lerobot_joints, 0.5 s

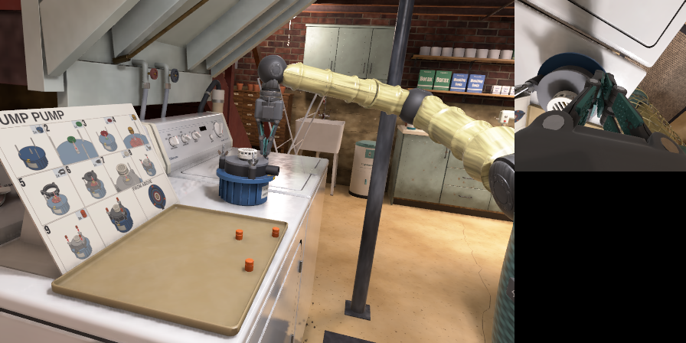R joints 158 78 33 102 103 98 110, 608 -605 151, 1 0 -100, -100 2 -1, 3. Torso joints 561. Camera 540 472 342, 8 -97 -24, -99 -10 7
{"j1.pos": 158.4, "j2.pos": 77.9, "j3.pos": 32.9, "j4.pos": 102.4, "j5.pos": 103.3, "j6.pos": 97.6, "j7.pos": 110.0, "grip.pos": 2, "t1.pos": 560.6}

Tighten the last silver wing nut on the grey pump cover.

{"j1.pos": 158.1, "j2.pos": 78.1, "j3.pos": 32.9, "j4.pos": 101.8, "j5.pos": 103.2, "j6.pos": 97.6, "j7.pos": 149.7, "grip.pos": 0, "t1.pos": 560.6}
